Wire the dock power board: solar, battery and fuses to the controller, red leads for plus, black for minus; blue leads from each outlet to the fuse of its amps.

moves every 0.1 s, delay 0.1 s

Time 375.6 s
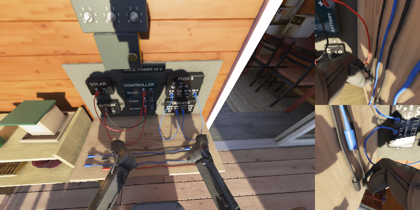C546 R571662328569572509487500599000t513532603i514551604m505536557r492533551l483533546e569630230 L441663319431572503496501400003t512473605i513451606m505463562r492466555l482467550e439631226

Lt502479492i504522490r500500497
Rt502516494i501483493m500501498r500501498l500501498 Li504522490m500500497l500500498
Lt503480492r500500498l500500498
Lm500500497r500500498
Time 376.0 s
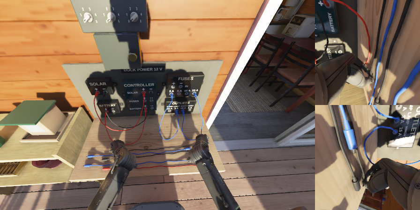C546 R571663328568572509487500599000t513532603i514551604m505537554r492534549l482534544e569630230 L441663319431572503496501400001t512471604i513452606m505463558r492466552l482467547e439631226

Lr500500498l501499498
R501500499m500501499r499501499l500501499 L500500499500501500500
R501497499500497500500 L501498499500504500500m500500498r500500498l500500498
R501491498500493500500 L503494498501508499500
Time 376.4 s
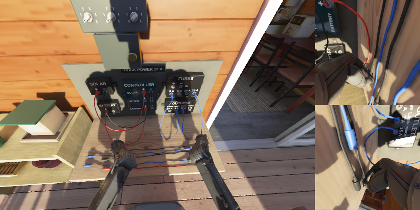C546 R571663328568572509487500599000t512532603i513551604m505538553r492535548l482534543e569630230 L441663319431572503496501400001t512471604i513452606m505463556r492466550l483466545e439631226

R501479496500487500500t502514495i502486495r500501499 L506486498503514497500t503483493i504519492m500500498r500499498l500500498
R500465493500483500500t501508498i501492498 L508476497505519495500t502489496i502513495m500500498
R498453489500480500500t501506498i501493498r500501499 L509466497506523494500t502491497i502511496l500499499
R496444487500478500500t501507498i501492498 L508458497506525494500t502489497i502512496m500499498r500499499
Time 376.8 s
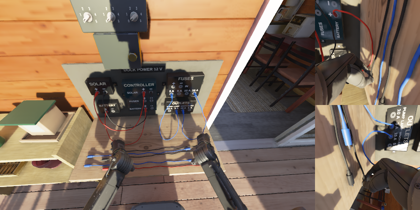C546 R572656327567572517474500597001t512531604i513552605m505538553r492536547l482535542e575628228 L442659318434574515482504402002t512472604i513452606m506463554r492466548l482466543e434630223

R490440491500477500500t502510497i502489497 L505453497506525494500t502487496i502514495m500499499
R483438498500477500500t501512496i502487496 L502452496506525494500t502484495i503516494
R473441504500477500500t502515495i503485495 L496452495506525494500t502482494i503518493r499499499
R464445508500478500500t502517493i503483493 L490455493506526495500t503480493i504519492
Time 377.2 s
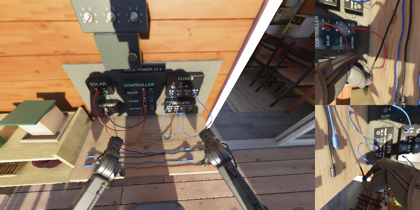C546 R568639325561572533452500588001t513531604i513551605m505538553r492536547l482535542e587623227 L444645318446576535458512410002t513472604i514452606m506462553r492465547l482465543e421626220

R456450509500478500500t502519492i503481492 L479462489506526495500t503479492i502522490
R451455509500478500500 L470471486506526494500t505480492
R447459508501478500500e510490555 L463482484506525494500
R446463508501478500500e540460577 L461491484506524494500i504521490
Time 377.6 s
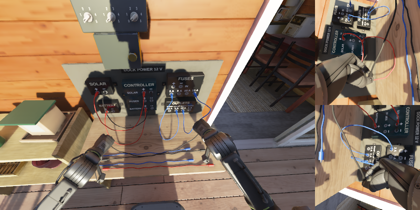C546 R555624328552572546434500575000t512532604i515551605m505538553r492536547l482535542e591622238 L438634316462576553436520425002t512471604i513452606m506462553r491464547l482465543e400613216

R447466508500479500500e551438589 L460499488506524494500
R450469509499479500500e540434588 L458504493506524494500t503481493i504519492
R451470511498479500500e515448575 L463505504506525494500t502485495i502515494
R449469513499479500500e497460565 L470505517506525494500t502490497i502510497
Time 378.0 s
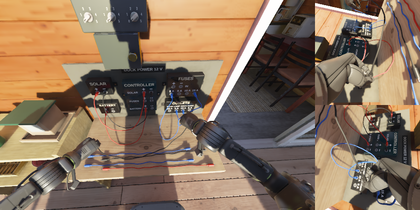C546 R538613332540572557418500558000t512532604i515551605m505538553r492536547l482535542e601610262 L426634313481574564422528445002t513472605i513452606m506462553r491464547l482465543e382588210

R448471515499479501500e488465558 L482504528506525494500
R449474517500480501500e486464553 L490502534506523495500
R452480521500480501500e485466546 L496501537505521495500t501490497i502512496e495497550
R454490526500480501500e482475537 L500500539505521496500t501488496i502514495
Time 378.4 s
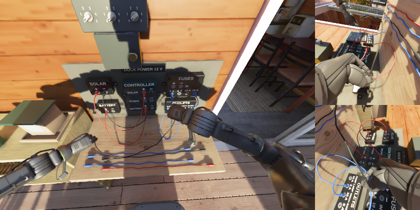C546 R520604337526572564407501537000t512532604i515551605m505538553r492536547l482535542e599595284 L422635323506570572412537471003t514472605i514451606m506462553r491464547l482465543e374575227

R456503532500479501500 L504501541505522496500t501485495i502516494
R461519537500478501500e480500516 L508502544504520497500t501483494i503518493
R468533540500477501500e482506509 L511502546502516498500t501481492i503520491
R475544540500478501500e485508505 L514501547501510499500t502479491i501522489
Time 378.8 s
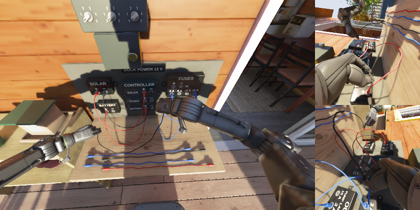C546 R509606346513572568402501518000t512532604i515551605m505538553r492536547l482535542e594592290 L423636334522566572410542489001t513471604i521453606m506462553r491464547l482465543e376580236

R480549537500480501500 L516500546t506481492i496522489
R481550531501485501500 L517500544t510481492i500522489
R479548524501490501500 L517500541i503520491
R478543517 L516500536
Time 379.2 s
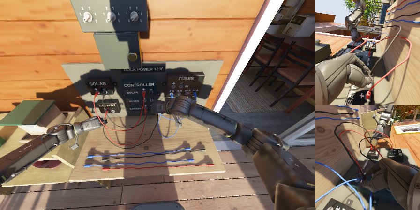C546 R501621357500573569400501498000t512532604i515551605m505538553r492536547l482535542e589594292 L427637348527565571410543496002t512472604i514453606m506462553r491464547l482465543e382588249

R478537512 L514500531
R483528511 L510501525
R487520510 L507501519t503480492
R492512509 L503501513t502486495i501514494
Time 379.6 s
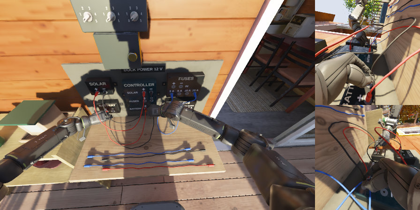C546 R495632362497572569400501496000t512531604i515551605m505538553r492536547l482535542e581599293 L432637358527565571410542496002t515472604i515452606m506462553r491464547l482465543e388592259

R495506506 L502500508t502491497i500510496
R498502504 L501500503t502490497
hold
Lt501490497
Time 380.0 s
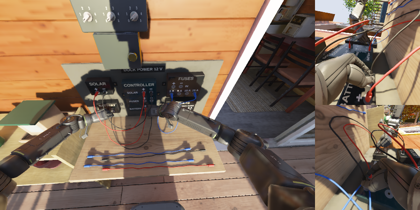C546 R494634363497572569400501496000t514531604i515551605m505538553r492536547l482535542e579599294 L432638360527565571410542496003t516472604i514452606m506462553r491464547l482465543e389593261

hold
hold
Lt499489497i501510497
hold
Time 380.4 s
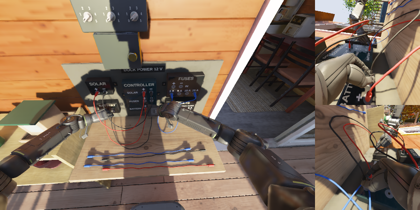C546 R494634364497572569400500496000t514531604i515551605m505538553r492536547l482535542e579599294 L432638360527565571409542495003t516472604i513452606m506462553r491464547l482465543e389593261

hold
hold
hold
hold
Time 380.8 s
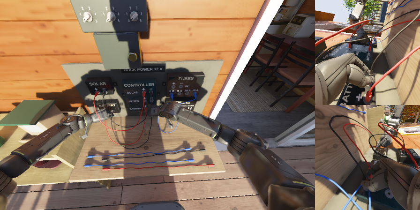C546 R494634364497572569400500496000t514531604i515551605m505538553r492536547l482535542e579599294 L432638360527565571409542495003t514472604i513451606m506462553r491464547l482465543e389593261

hold
hold
hold
hold
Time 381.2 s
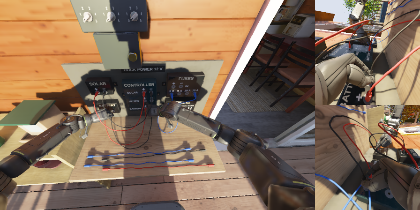C546 R494634364497572569400500496000t514531604i515551605m505538553r492536547l482535542e579599294 L432638360527565571409542495003t514472604i513451606m506462553r491464547l482465543e389593261

R501499497500503500500
R504499495500507500500
R508499490500513500500
R513499485500518500500
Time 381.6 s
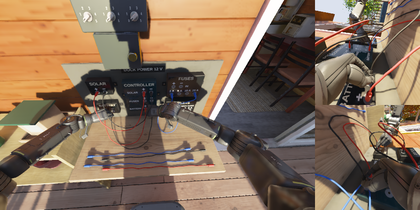C546 R495634363501572569400501501000t514531604i515551605m505538553r492536547l482535542e579601292 L432638360527565571409542495003t514472604i513451606m506462553r491464547l482465543e389593261

R516498480500521500500 Lt499490497i502511496
R517497477501523500500
R516497476501524500500
R514497477501523500500
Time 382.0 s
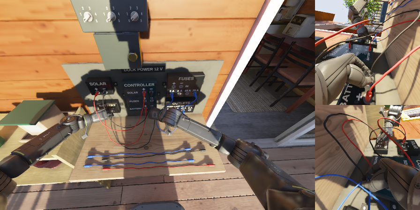C546 R499634357514573567402501520000t512532604i515551605m505538553r492536547l482535542e580606288 L432638360527565571410542495003t513472604i513451606m506462553r491464547l482465543e389593261

R510497482500521501500
R507497487500517501500
hold
R503498496501506500500t503512495i501487495
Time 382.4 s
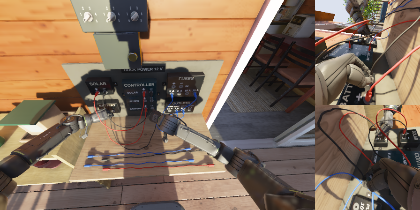C546 R503634352528573563409500541000t511532604i515551605m505538553r492536547l482535542e577612282 L432638360527565571410542495003t513472604i513452606m506462553r491464547l482465543e389593261

R502499498t502507498i499492498
hold
hold
Rt502509497i501491497
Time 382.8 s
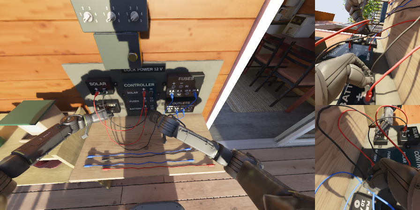C546 R503633352530572563410500543002t511531604i513551605m505538553r492536547l482535542e577613281 L432638360527565571410542495003t513472604i513452606m506462553r491464547l482465543e389593261

hold
hold
R501500499
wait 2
R501500497500502500500
R502499493500505500500
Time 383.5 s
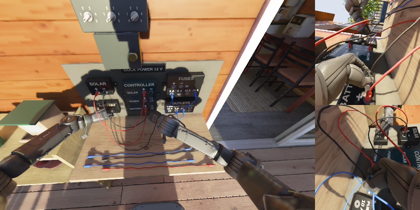C546 R503634352530572563410500543001t512531604i513551605m505538553r492536547l482535542e577613281 L432638360527565571410542495003t513472604i513452606m506462553r491464547l482465543e389593261

R502498484500508500500
R503498475500511500500
R502498467500513500500
R498497463500514500500t502510497i502490497e482520478
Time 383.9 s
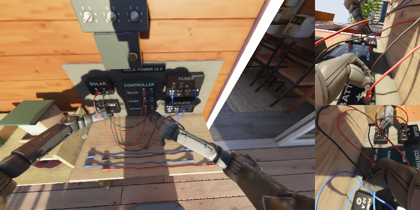C546 R504633347534572560413500550001t512531604i513551605m505538553r492536547l482535542e575616278 L432638360527565571410542495003t513472604i513452606m506462553r491464547l482465543e389593261

R493497462500514500500t502512496i502488496e453540446
R491498462500515500500t502514495i502486495e435545428
R491500465500516500500t503516494i503484494e426539421
R492501470499516499500t503518493i503482493e432524431
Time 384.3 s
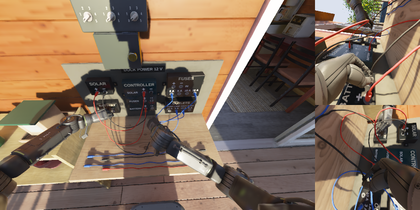C546 R501633337541572556420499560001t512531604i513551605m505538553r492536547l482535542e565624268 L432638360527565571410542495003t513472604i513452606m506462553r491464547l482465543e389593261

R494500478499514499500t503520492i503480492e445512450
R495500485500511499500e460505467
R498500492500507499500t503517494i502483493e476502481
Rt504510497i496490496
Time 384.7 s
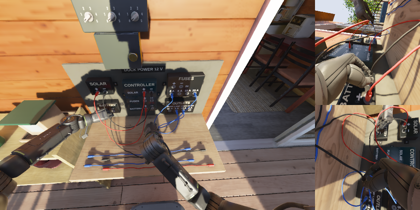C546 R500633330549573548430500571000t510532604i519550606m505538553r492536547l482535542e548630250 L432638361527565571410542495003t513472604i513452606m506462553r491464547l482465543e389593262

Rt507507498i496492496 Lt502489497
Rt508509498i499492497
Rt506509497
Rt502510497
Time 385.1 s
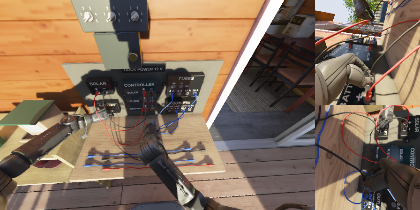C546 R499633329551572547432500573001t512530604i513551605m505538553r492536547l482535542e545630248 L432638361527565571410542495003t513472605i513452606m506462553r491464547l482465543e389593262

hold
hold
hold
R498499498500496500500t500510497e505500505
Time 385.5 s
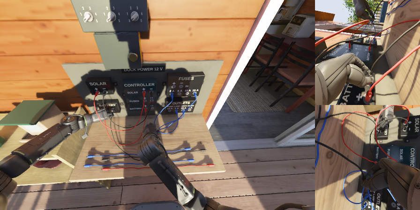C546 R499633329551572547432500573001t513531605i513551605m505538553r492536547l482535542e545630248 L432638361527565571410542495003t513472605i513452606m506462553r491464547l482465543e389593261

R494498498500492500500e509500507
R487496499500485500500
R480495503499480500500t500510496
R480495514499476500500e513495528
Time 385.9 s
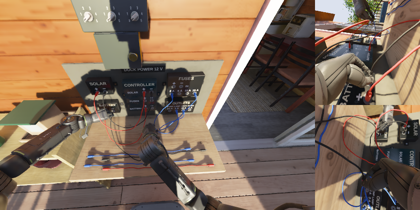C546 R497633328548572550427501569001t513531605i513551605m505538553r492536547l482535542e547630249 L432638361527565571410542495003t513472605i513452606m506462553r491464547l482465543e389593262

R483495527498474500500t500510496i502489496e519491540
R491497538498473501500t500512496i502487496e528486549
R497498545498473501500t501514495i503485495e538479558
R503500548499473501500t502517494i503484494e544473560
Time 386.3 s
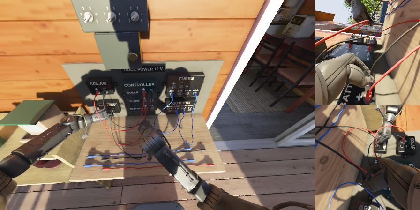C546 R491632337532573560411502545001t511531604i513551605m505538553r492536547l482535542e554627263 L432638361527565571410542495003t513472605i513452606m506462553r491464547l482465543e389593262

R506500550499473501500t503519493i503482493e541469557
R508501550498474501500t504520491i503481491
R509502548498476501500t505520492i502480491
R508502543499481501500
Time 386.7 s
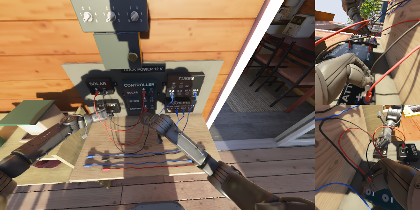C546 R491632351515574566402503518000t509532604i513550605m505538553r492536547l482535542e565618279 L432638360527565571409542495003t513472605i513452606m506462553r491464547l482465543e389593261

R507503536500487501500
R505502526500493501500
R504501516 L501499499
Rt506514495i500486494
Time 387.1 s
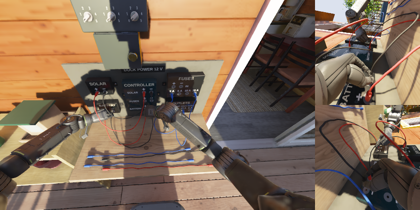C546 R492633362505575566400503505000t508532604i516550605m505538553r492536547l482535542e567613284 L432638360527565571409542495003t513472605i513452606m506462553r491464547l482465543e389593261

R502500503t505508498i499491497
hold
hold
hold
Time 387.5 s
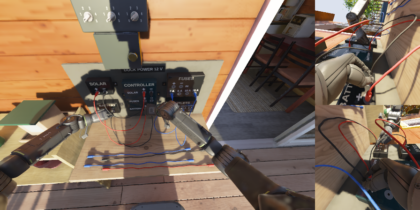C546 R493634364504575566400502504001t510531604i514551605m505538553r492536547l482535542e567612286 L432638360527565571410542495003t513472605i513452606m506462553r491464547l482465543e389593261

hold
hold
hold
hold
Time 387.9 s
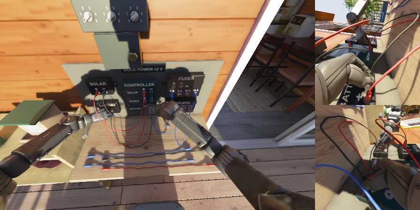C546 R493634364504575566400502504001t511531605i514550605m505538553r492536547l482535542e567612286 L432638360527565571410542495003t513472605i513452606m506462553r491464547l482465543e389593261

hold
hold
R502499500 L502498502
R504499501 L503498504
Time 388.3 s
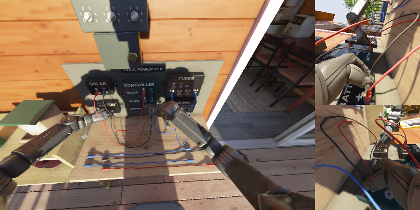C546 R493634364504575566400502504001t511531605i514550605m505538553r492536547l482535542e567612286 L432638360527565571410542495003t513472605i513452606m506462553r491464547l482465543e389593261

L504498504
L503498503
R502499501 L502498502
R501499502 L501498503
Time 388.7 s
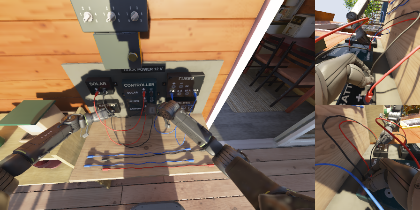C546 R493634364504575566400502504001t511531605i514550605m505538553r492536547l482535542e567612286 L433638362527565571410542495003t513472605i513452606m506462553r491464547l482465543e390593262

R501499504 L501499504t501489496i501510497
R500499504 L501499504
L501499503
hold
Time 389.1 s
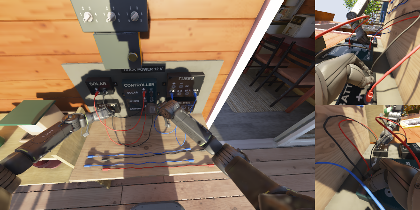C546 R494634365504575566400502504001t511531605i514550605m505538553r492536547l482535542e567612286 L433638363527565571410542496002t513471604i513451606m506462553r491464547l482465543e390593263

R501499501 L500499501t501489497i502513496
Lt501487496i503515495
Lt501485495i503517494
Rt502511496i501489496 Lt501483493i503518492
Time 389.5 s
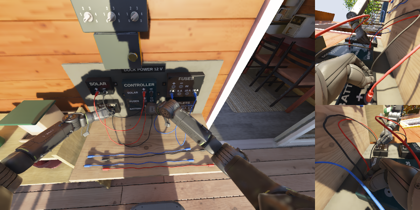C546 R493634366504575566400502504001t512531605i514550605m505538553r492536547l482535542e567612287 L433638363527565571410542496002t514471604i513451606m506462553r491464547l482465543e391593264

Rt502514495i502487495 Lt501481492i503520491
R501499501t502516494i502485494 L500500501501501500500t501480492i503521491
R502499502t503517494i503484494 L498500502502504500500t501482493i503520492
R502499504500499500500t503518493i503483493 L497500504504508500500i503519492
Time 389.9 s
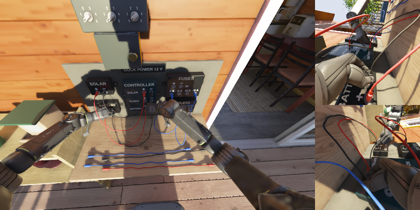C546 R493634366504575566400502504000t512531604i513550605m505538553r492536547l482535542e567612287 L433638364527565571410542496002t514471604i513451606m506462553r491464547l482465543e391593264

R502500506 L497500506506512500500
R502500507 L499500506506512500500t501483493
Li499518492
Rt501510496i501491497
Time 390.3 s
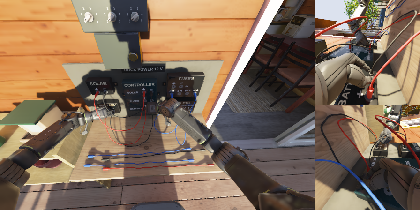C546 R494633368504575567400502503000t513537603i514544603m505538553r492536547l482535542e567611288 L432638365534562571410542506001t514471604i517452606m506462553r491464547l482465543e394594268

Rt502511495i502490496
Rt500500502i500501502m500499510r500498509l500498508 Lt501485494
Ri499500502
Rt500501501i499498501 L501500502
